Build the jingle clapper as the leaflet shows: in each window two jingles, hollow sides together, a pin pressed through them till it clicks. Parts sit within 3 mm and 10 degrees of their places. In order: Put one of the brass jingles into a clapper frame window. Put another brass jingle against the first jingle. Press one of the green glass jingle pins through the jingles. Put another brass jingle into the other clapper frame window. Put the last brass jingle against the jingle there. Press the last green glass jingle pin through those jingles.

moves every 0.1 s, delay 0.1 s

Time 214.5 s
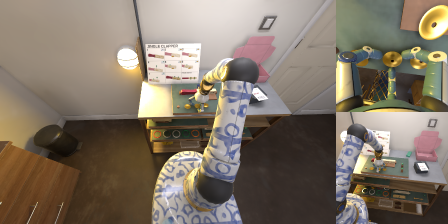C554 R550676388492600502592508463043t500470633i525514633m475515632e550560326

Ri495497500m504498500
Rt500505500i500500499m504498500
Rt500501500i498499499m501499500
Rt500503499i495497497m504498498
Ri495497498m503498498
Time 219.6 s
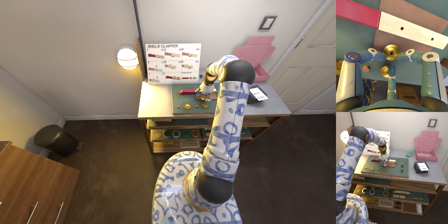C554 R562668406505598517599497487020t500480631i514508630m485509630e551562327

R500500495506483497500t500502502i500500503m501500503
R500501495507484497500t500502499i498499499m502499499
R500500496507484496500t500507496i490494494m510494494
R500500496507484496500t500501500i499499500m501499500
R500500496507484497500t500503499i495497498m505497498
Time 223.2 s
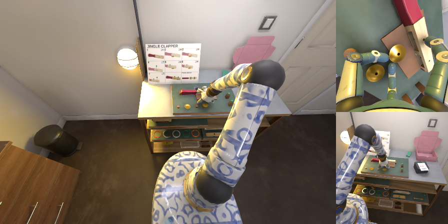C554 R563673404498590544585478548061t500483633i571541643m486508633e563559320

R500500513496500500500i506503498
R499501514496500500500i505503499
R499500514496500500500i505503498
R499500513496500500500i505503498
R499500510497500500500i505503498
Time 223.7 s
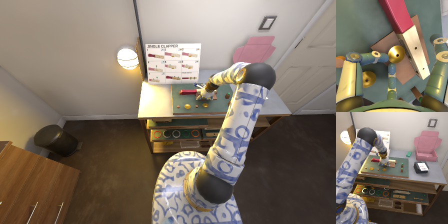C554 R562673410498593537585482550066t500483633i578545641m486508633e563563324

R499500506i505503498
Ri504503498
Ri503502498
hold
hold
R501500504
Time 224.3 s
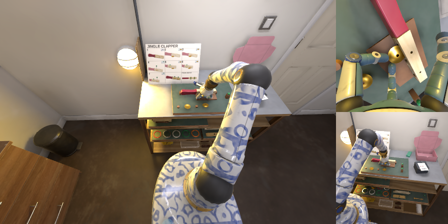C554 R562673413498594535585483550072t500484632i585549638m486508633e562565326

R501500509
R500500512
R500500511
R501500509
R501500507
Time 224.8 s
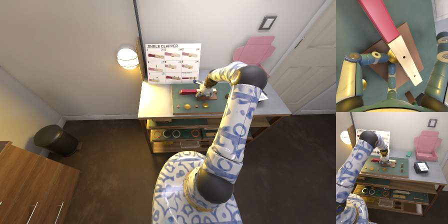C554 R562673417498594535585483550072t500483633i585550637m486508633e562568328

hold
hold
hold
R500496497t500484502i481489509m492504500e502496497
R500491493t500490500i476486509e502492493
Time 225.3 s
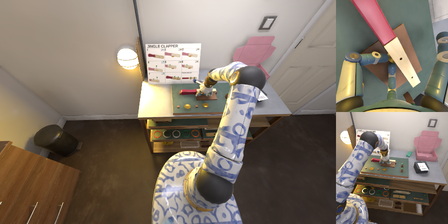C554 R562673418498594535585483550072t500481633i583548639m485509633e562568328

R503482490500502500500t500494500i477487508e501486488
R506475490499504500500t500501499i485491503m497502500e500483486
R515473491499508500500i488493501
R526478491498512500500t500497502i490494500
R537485494498514500500t500488507i491495500
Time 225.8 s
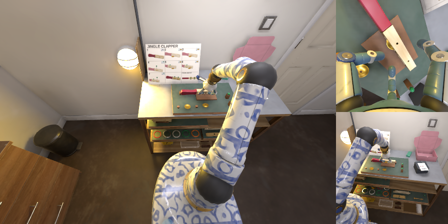C554 R567662414501594535589483543061t500474633i556533647m478512633e563562323

R543491497498514500500t500488506i491494500
R547495498499513500500i490494500
R549497498499513500500i490494500
R549498499499513500500i490494498
R549498499498513500500i490494493
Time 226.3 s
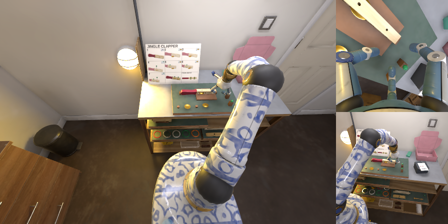C554 R592658412509595531597485519059t500462639i542524647m478512633e567563322

R541499499499511500500i490494490
R532499499499509499500i489494488
R518499499i490494492
R506500500t500502499i500501500m501500499
Rt500510495i494497499m508495495
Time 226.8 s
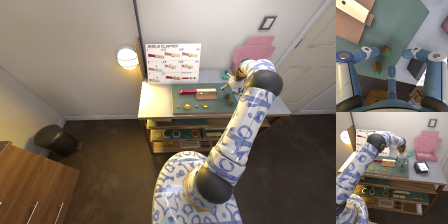C554 R608658412513595527599485505046t500462639i526515634m478512633e572569324

Rt500504496i499499498m499500500
Rt500506495i499499497m498501501
Rt500503497i499499498
Rt500504498i497498500m498501501
hold
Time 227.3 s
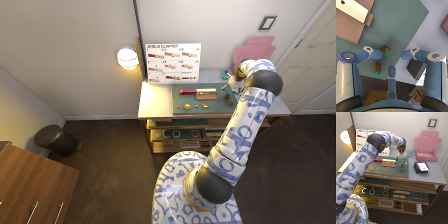C554 R608658412514595527599484505039t500471633i524514633m478512632e572569324

Rt500502500i499500500m501500500
R500503500t500507497i493496496m508496496
R499513499501501501500t500501500i499500500m501500500
R499520499t500504498i494496497m505497497e505507501
R499520500t500499502i502501502m496502502e505508502
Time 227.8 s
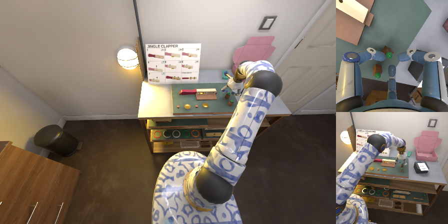C554 R608662411513595528599485504029t500475632i519511631m482511631e573570324

R500515500t500500501
R500507500
hold
Ri501501500
hold
Rt500505500i496498500m504498500
hold
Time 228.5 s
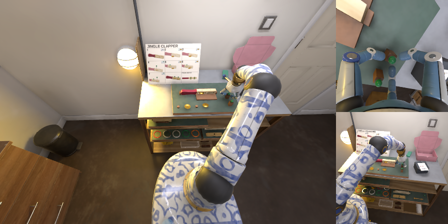C554 R608667412513595528599485504033t500475633i521512633m479512632e574572325

Rt500505500m504498500
Rt500504500i496497500m504497500
Ri496497500m504497500
Rt500503500i496497500m504497500
Rt500504500i495498500m504498500
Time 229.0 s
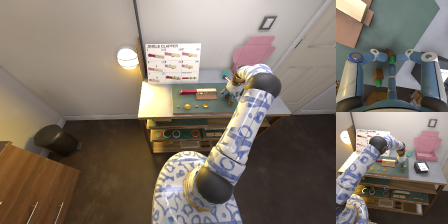C554 R608667412513595528599485504020t500482633i516509633m484509633e574572325

Rt500504500i495498500m504498500
Rt500504500i498499500m505498500
Rt500500499i498499498m502499499
Rt500504497i493496495m507496495
Rt500506495i489494492m510494492
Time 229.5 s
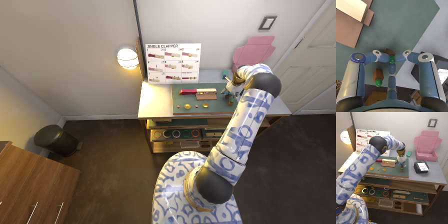C554 R608667412513595528599485504013t500486633i513507634m488507634e574572325

R500498500m509495493
R500493500
R500486500
R500477500
R496472501
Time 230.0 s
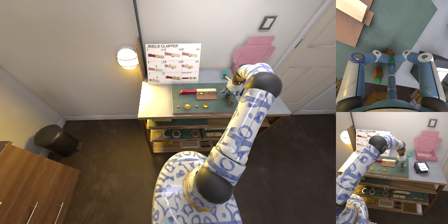C554 R608664411513595528599485504011t500486632i512506633m488506632e574571324

R486476504500498500500
R474483507500495500500
R461493510500492500500
R453498511500491500500
R450500512500491500500
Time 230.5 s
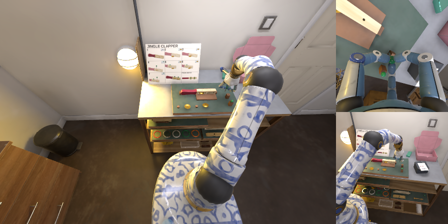C554 R595654415511595529598485512011t500486632i512506633m488506632e566565324

R450499512500491500500
R451500512500491500500
R453500512500491501500e487501506
R457500511500492501500e489502506
R467500508500494500500e490502505
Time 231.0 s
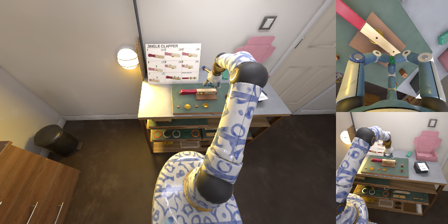C554 R571654420507595530595485527011t500486632i512506633m488506632e559564326

R483500504500496500500
R495499501
hold
hold
R499505500497500500500
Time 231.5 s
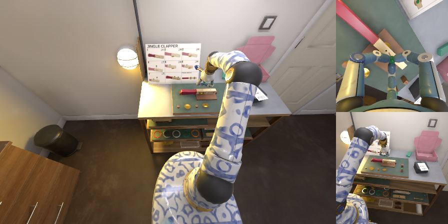C554 R562653423505595531593485533011t500486632i512506633m488506632e556564328

R499509499495500500500
R499510500496500500500
R499509500497500500500
R499507500
R500506500
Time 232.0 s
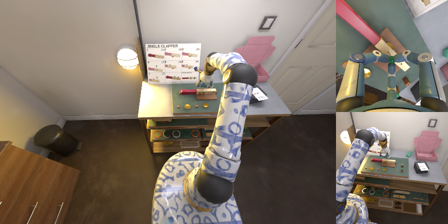C554 R562658422504597525593487534011t500486632i512506633m488506632e556569331

hold
hold
hold
R500503500t500508495i486493489m512494491
R500507500i486492488m513494490
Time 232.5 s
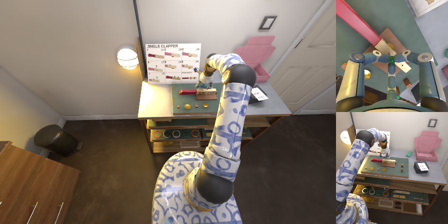C554 R562660422505597525593487534011t500486632i512506633m488506632e556569331

R500509500i485492488
R500509500
R500511499t500510494i483491486m515492489
R500513500t500511493i482490484m516491487
R500513500t500512492i480489482m518490485
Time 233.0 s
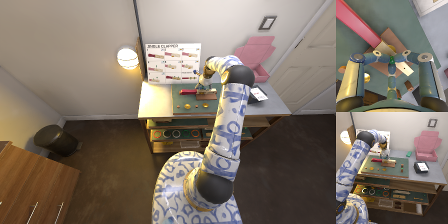C554 R562663423505597525593487534011t500487631i512506632m489507631e556570333

R500515500
R501516500t500512493
R500513499
R500509500
R500509500
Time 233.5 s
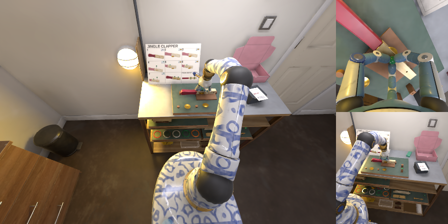C554 R562667423505597525593487534011t500487631i512506632m489507631e556572334

hold
Rt500513492i481489483
Rt500510494i485491488m514492490
R500506500t500503498i494497497m505497497
R500504500t500499500i500500501m500500501
R500502500t500498500i501500500m499500500
R500500500t500498500i502501500m498501500
R500500500t500497500i502501500m498501500
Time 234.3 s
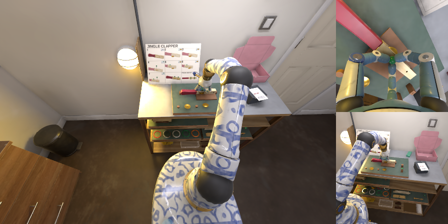C554 R562667422505597525593487534014t500485630i513507633m488507631e556572333

R500498500t500494501i506504500m494503501
R500490499t500488501i511507500m488507501
R499482498500502500500t500486503i512507500m487507501
R494483493499506501500
R488489486497510502500
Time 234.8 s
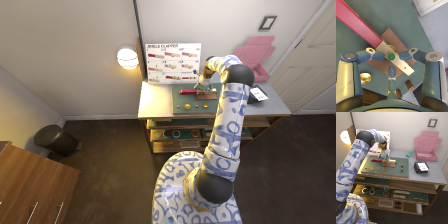C554 R561662422505597524594487532039t500472633i524514632m476514632e555570332

R483496480496513503500t500498500
R479501477496516503500t500500499
R478503475495518503500
R477503475495518503500
R477503475495518503500
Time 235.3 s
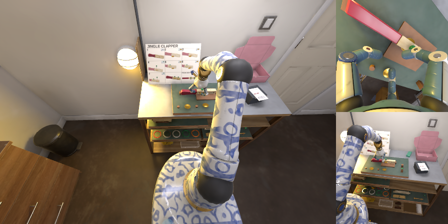C554 R551661410505599516600494505046t500469633i527515633m473515632e549562328

R478503474495518503500e490491494
R478503475495517503500
R479503475495517503500
R478503475495518504500
R479503476495517504500
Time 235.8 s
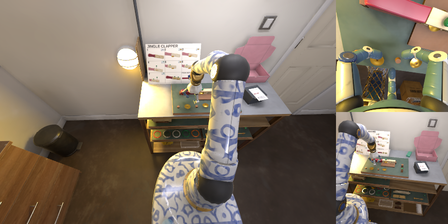C554 R538663394503600506595499469046t500469633i527515633m473515632e541556323

R481503479495515503500
R485502483496512502500
R491501490498507501500
hold
R500500500
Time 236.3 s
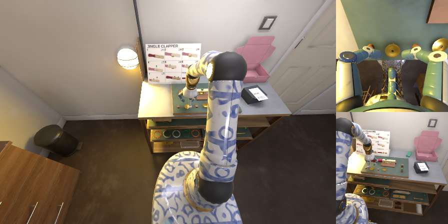C554 R531664387500600500588500453046t500469633i527515633m473515632e538554321

hold
R500502500
R501512500
R502522500500499501500
R501523501
R500518500
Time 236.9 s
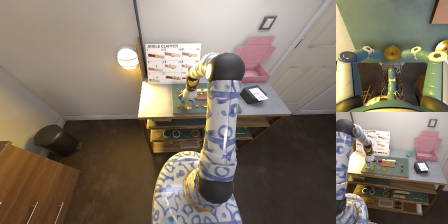C554 R532670387500600500588500453046t500469633i527515633m473515632e538557325

R500510500500500500500
hold
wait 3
Rt500501500i497499500m502499500
Rt500503500i495498500m504498500
hold
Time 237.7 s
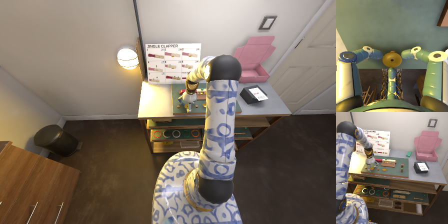C554 R532674387499600500588500453046t500469633i527515633m473515632e538558326

Rt500504500i496498500m504498500
Rt500505500i500499500m500500501
Rt500502500m499500500
Rt500501499i497498498m503498498
Rt500502498i494497497m506496497
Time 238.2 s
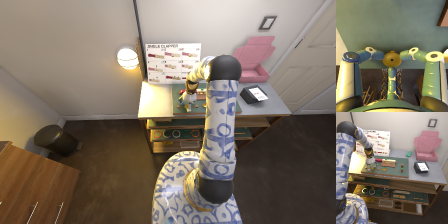C554 R532674387499600500589500453039t500474633i524513633m475514633e538558326

R500499500m506497497
R500495500i496498499m504498499
R502490501
R510485504
R520482509i496499499m505498498
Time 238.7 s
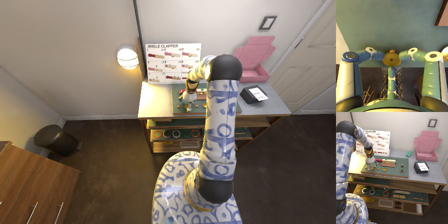C554 R532672387499600500588500453036t500474632i522512632m477513632e538557325

R535487515
R546495521
R552500523e527519513
R553501523e528521513
R553500523t500502499i495499498m506498497e526524513
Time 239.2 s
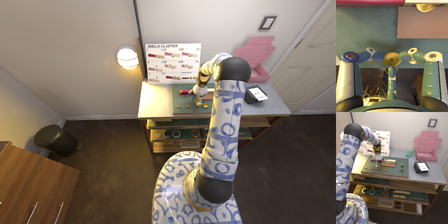C554 R554667397499600499588500453035t500474632i522512632m477513632e551564329

R551500523e523526513
R545501520e520526512
R537501516t500503499i497497498m503498499e515523510
R521500510t500503500i498498499e509515506
Rt500503502i499498502m501499503e504504501
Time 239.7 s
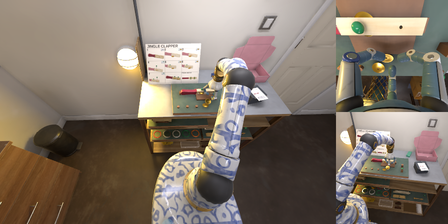C554 R578667408499600499588501453026t500477631i517510630m483511630e560577334

R501499500t500503502i498499503m501499503
Rt500504501i498499502m502499502
R500500500t500504500i496498500m504498500
Rt500504500i496497500m504497500
Rt500504500i496497500m504497500
